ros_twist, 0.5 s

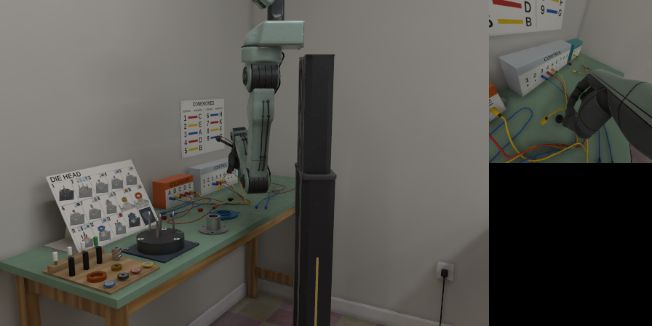R 212 -528 150, 30 -13 -94, -33 -94 2, 0, tips 23 45 129, 27 62 131, 8 54 75, -14 51 67. Base. Camera 132 1633 586, 1 -98 -18, -100 -1 0

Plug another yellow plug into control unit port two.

twist: {linear: {x: 0.036, y: -0.144, z: -0.070}, angular: {x: 0.04, y: -0.04, z: -0.53}}
gripper: {position: 0.000}
thumb: {thumb_x: 0.000, thumb_y: 0.000, thumb_z: 0.000}
index: {index_x: 0.000, index_y: 0.000, index_z: 0.000}
middle: {middle_x: 0.000, middle_y: 0.000, middle_z: 0.000}
ring: {ring_x: 0.000, ring_y: 0.000, ring_z: 0.000}
cmd_vel: {linear: {x: 0.000, y: 0.000}, angular: {z: 0.000}}
